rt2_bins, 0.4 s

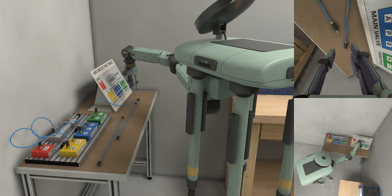R 917 71 934, 15 -19 -97, 89 46 5, 36. Base. Camera -723 735 1462, 86 -40 -33, -43 -90 -2

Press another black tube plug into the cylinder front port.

0 140 119 113 109 127 137 179 128 128 128
